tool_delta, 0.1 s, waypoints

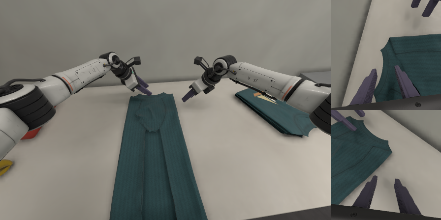R 118 435 530, -34 86 38, 75 0 67, 45. L -99 430 588, 44 80 40, 37 24 -90, 47. Base. Head 0 45. Camera 1306, 0 71 71, 100 0 0

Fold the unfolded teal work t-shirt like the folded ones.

R524523526502514498501 L494503511504508476496 B499500500 E496498
